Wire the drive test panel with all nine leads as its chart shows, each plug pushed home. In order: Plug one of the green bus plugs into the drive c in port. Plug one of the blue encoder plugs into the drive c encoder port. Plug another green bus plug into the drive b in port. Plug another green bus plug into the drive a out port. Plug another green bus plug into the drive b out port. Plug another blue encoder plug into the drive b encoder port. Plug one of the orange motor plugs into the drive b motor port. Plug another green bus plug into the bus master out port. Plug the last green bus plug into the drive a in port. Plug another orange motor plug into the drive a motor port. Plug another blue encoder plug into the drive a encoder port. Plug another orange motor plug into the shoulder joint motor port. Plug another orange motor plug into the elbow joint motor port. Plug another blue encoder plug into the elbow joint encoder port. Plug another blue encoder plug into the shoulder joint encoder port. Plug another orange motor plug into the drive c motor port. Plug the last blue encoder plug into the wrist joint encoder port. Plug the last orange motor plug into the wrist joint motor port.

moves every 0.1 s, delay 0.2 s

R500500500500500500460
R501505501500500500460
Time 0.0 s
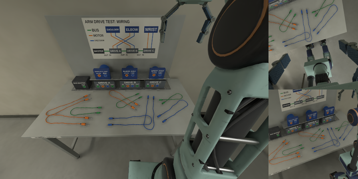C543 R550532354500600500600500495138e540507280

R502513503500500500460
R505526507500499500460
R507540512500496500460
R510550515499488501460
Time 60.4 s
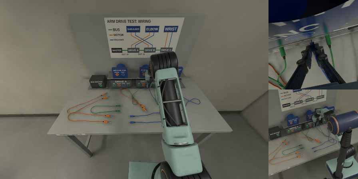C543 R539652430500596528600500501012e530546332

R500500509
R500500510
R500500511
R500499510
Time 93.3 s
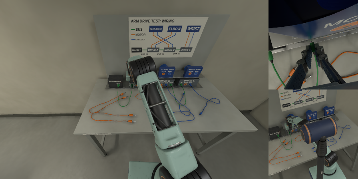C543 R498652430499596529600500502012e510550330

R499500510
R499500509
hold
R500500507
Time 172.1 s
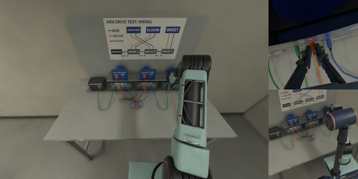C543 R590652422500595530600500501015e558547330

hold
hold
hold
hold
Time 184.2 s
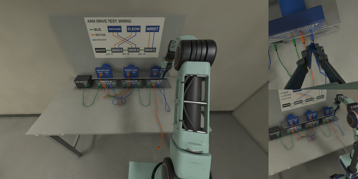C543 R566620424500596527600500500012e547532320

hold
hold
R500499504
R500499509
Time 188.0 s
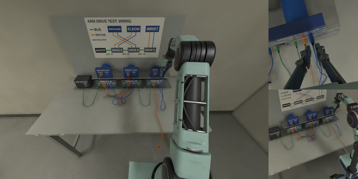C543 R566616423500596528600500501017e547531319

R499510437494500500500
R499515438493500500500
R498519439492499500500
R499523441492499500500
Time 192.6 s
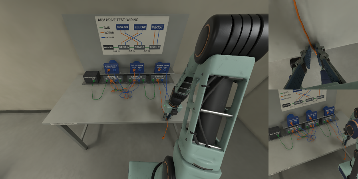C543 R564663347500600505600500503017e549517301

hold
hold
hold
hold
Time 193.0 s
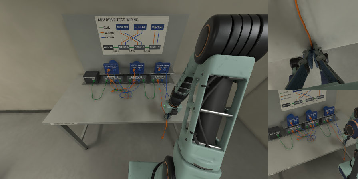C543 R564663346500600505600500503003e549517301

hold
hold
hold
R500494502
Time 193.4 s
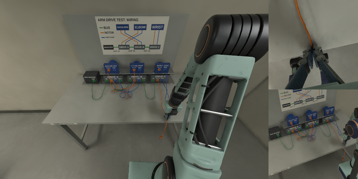C543 R564663346500600505600500503003e549517301

R500487503
R501477507
R501469512
R500465517
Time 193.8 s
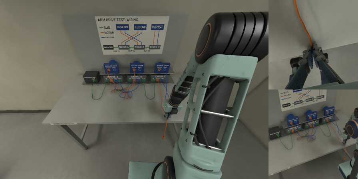C543 R564660347500600505600500503003e548516299

R500465520
R501465524
R500466526
R499468527
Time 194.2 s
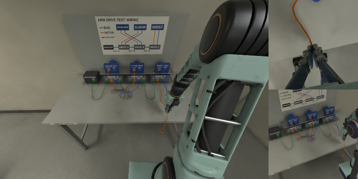C543 R564645354500600505600500503003e545512292

R499469529
R499471531
R497473532
R496474533
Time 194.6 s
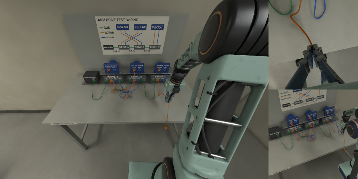C543 R564630366500600505600500503003e544512292

R495475534
R493478535
R491481537
R487486537501496500500
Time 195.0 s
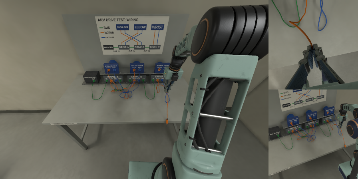C543 R563618380500600505600500503003e544515298

R484491536501491500500
R478499533500485500500
R473509528500480500500
R469519518501476500500
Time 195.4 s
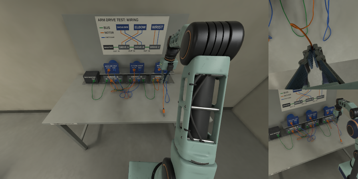C543 R557612396499600505600500510003e543521309

R468525508501475500500
R470528499500475500500
R472531493500475500500
R473531490500476500500
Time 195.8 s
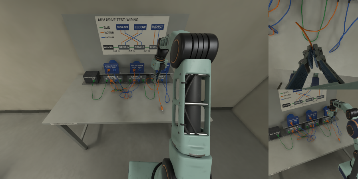C543 R545619404498600504591500542003e541528317

R474531487500477500500
R474531486500478501500
R476530485500480501500
R477531483500482500500
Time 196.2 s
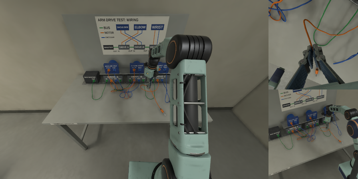C543 R532633400497600503569500573003e539529318

R476532482500483500500
R477530482501485500500
R477529482501487501500
R478527482500491501500
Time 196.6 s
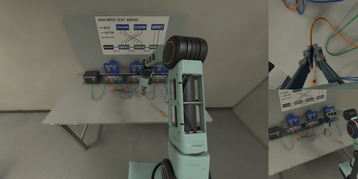C543 R522647393496600502545500589003e538530319

R480525485500495500500
R485518489500498500500
R491511494500500500521
R496505497
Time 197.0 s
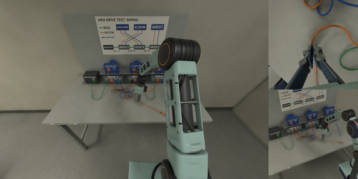C543 R512659386495600502532500595003e534532321

hold
hold
R500498500
R500490501
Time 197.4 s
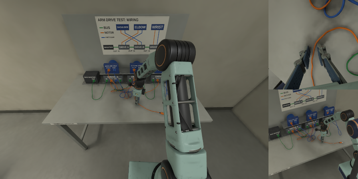C543 R510662384495600502532500595025e533533321

R500480501
R500467500
R500462500
R501475500
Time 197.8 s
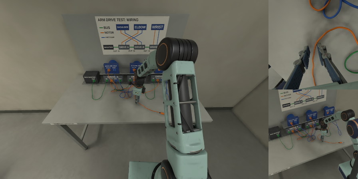C543 R510657385495600502532500595025e533531319

R500492500
R500500500
hold
hold
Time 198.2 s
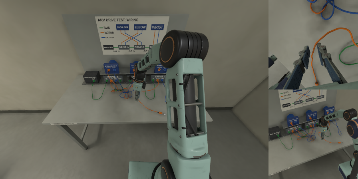C543 R510647384495600502532500595024e534526315

hold
R502493498
R506485495500502500500
R514482487499514499500
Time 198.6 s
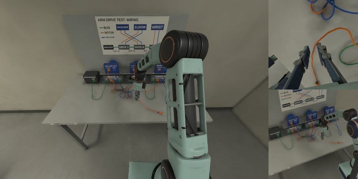C543 R510647384495600502532500595024e534526315

R521484480497527498500
R523488478497537497500
R523492478498542495500
R521495479498544495500
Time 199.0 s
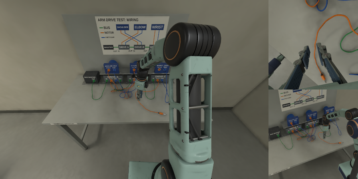C543 R515640379497600501551501586024e534521308

R519497481499544495500
R519499483499544494500
R518500483500544494500
R518501483501544494500
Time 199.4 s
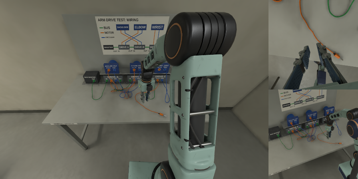C543 R525637370503600499593497536024e531516300

R518501482502544493500
R517502483503543493500
R517503483504544492500
R518503483505544492500
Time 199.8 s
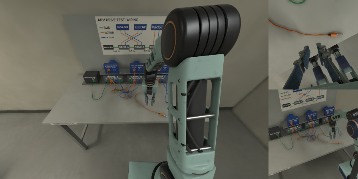C543 R532638362511599495595488471025e528514296

R518504483506544492500
R518505482506543492500
R518507482507543491500
R519509482508543491500
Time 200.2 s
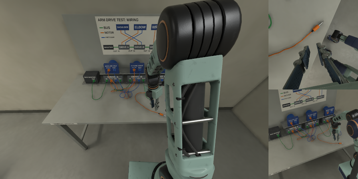C543 R540639355518598493554484418025e524513293

R520511480508542491500
R520515480508538491500
R519520481508533492500
R514520487505519495500
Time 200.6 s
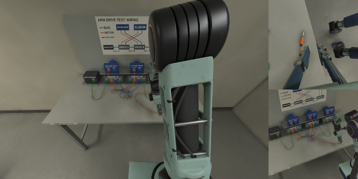C543 R549643346525596489491491401025e520514293

R507516493501506498500
R502509498
hold
R500500500
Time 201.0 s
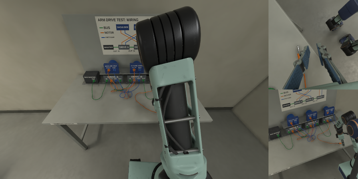C543 R555651340529595488460500408025e516517297

hold
B501500500
B510501500
B524503500
R500501502500500500500 B537505500
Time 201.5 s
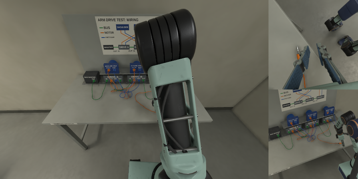C543 R555652340529595487460500408024e515517297

B542506500
B537505500
B523503500
hold
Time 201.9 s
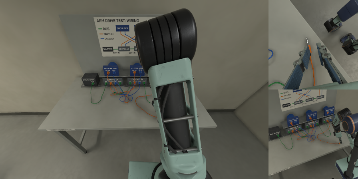C543 R555652340529595488460501408025e515517297

hold
hold
R500500500
hold
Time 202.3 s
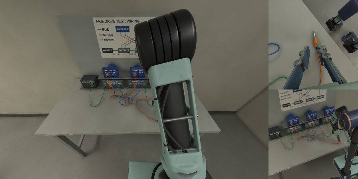C543 R555652340529595488460500408025e515517297

hold
hold
R503509495500502500500
R505518491500505500500
R503520494
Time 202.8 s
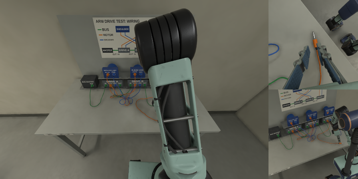C543 R555652340529595488460500408025e515517297

R500516498
R500511499
R500508500500500501476
R500505500
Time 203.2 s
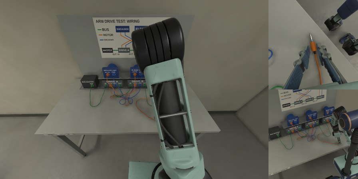C543 R556660338529595486456500410024e514521303

R500502501500500500500
hold
hold
hold
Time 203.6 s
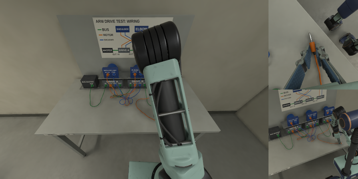C543 R556662338528595486456500410015e514522305

hold
R500492500
R500481501
R501465503
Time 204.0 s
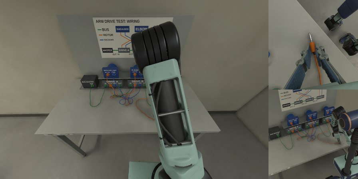C543 R556662338529595486456500410015e514522305

R501452507500499500500
R502445514499493502500
R504444522498485504500
R506450534498474506500
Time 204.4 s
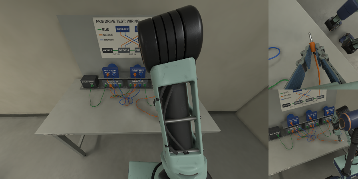C543 R556648339528595487457501410015e518515294

R508458544498464507500
R509467551499458507500
R509476554500455506500
R509484555502454505500
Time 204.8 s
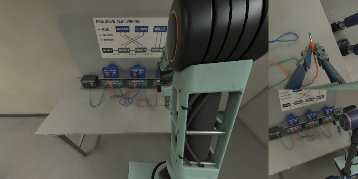C543 R559626353523597495493496400015e527510285

R509489555504454503500
R509493555505454501500
R508496557506454500500
R508500559507455499500
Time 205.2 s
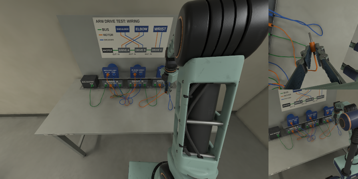C543 R563617377514599509558499419015e532512293

R508503561508457497500
R506506560508463496500
R504508554507471497500
R502509539505484498500
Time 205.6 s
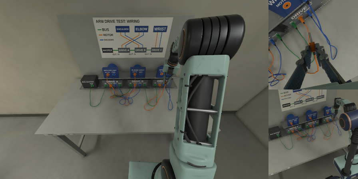C543 R566616402504597524596503474015e541519306

R501508524
R499504511
hold
hold
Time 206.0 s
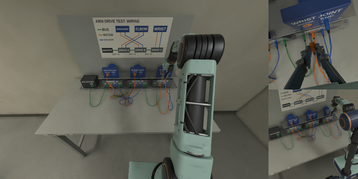C543 R568620420500595530600500501015e546529317

hold
R500501500
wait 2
R500501500
hold
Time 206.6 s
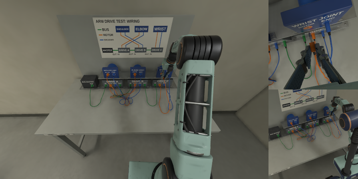C543 R568620421500595531600500501015e546529317

hold
hold
R500499503500499500500
R500498507
R500499511
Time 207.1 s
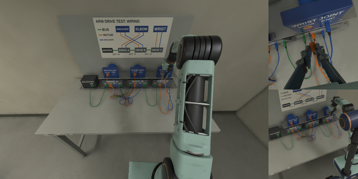C543 R568620421500595531600500501015e546529318

R499500512
R499500512
R500499512501500500500
R500500511
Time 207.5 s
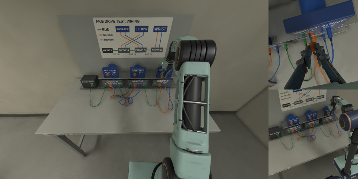C543 R568620425500595531600500502015e547533321

R499500510
R499500510
R499500508
R499500510
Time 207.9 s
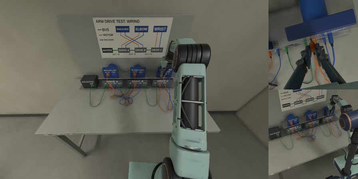C543 R567620429499595530600500502015e547536324

R499500512
R499500513
R499500511
R499500509
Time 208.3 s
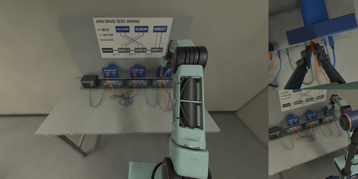C543 R567620431499595530600500502015e547539326

R499500507
R499500503
R500500500
R499500499
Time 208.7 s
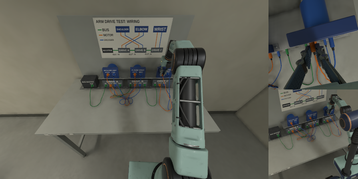C543 R567620432499595530600500501015e548540328

hold
hold
R500500499500500500510
hold
hold
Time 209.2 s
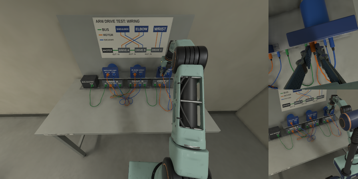C543 R567620432500595531600500501015e547538326

R500499500
R500499499
R501493495
R502485489
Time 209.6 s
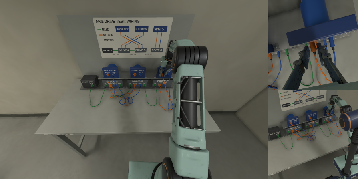C543 R567620431500595531600500501025e547538325

R505473478
R509463467
R514458459
R518460455
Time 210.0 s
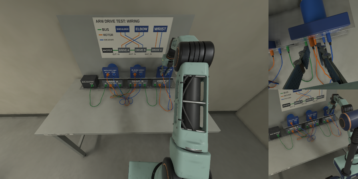C543 R568613426500595531600500501025e547532320

R521468453
R522476455
R516486465
R510494478
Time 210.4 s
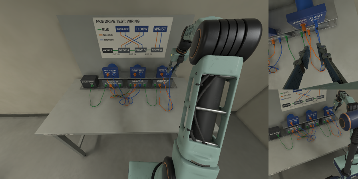C543 R576597407500595532600500501025e548518302

R505499490
hold
hold
hold
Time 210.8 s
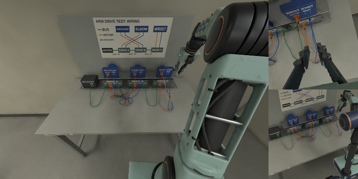C543 R580593396500595532600500501025e548513294

hold
hold
hold
hold
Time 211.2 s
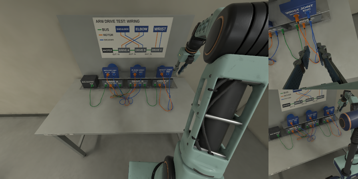C543 R580593396500595531600500501025e548513294

hold
hold
hold
hold
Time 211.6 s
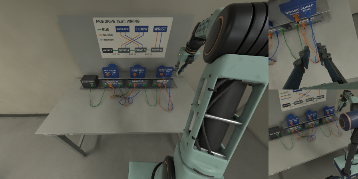C543 R580593396500595531600500501025e548513294

hold
hold
hold
hold
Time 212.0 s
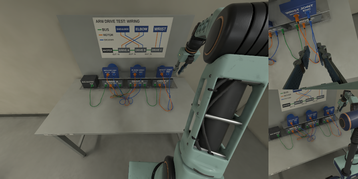C543 R580593396500595531600500501025e548513294

done
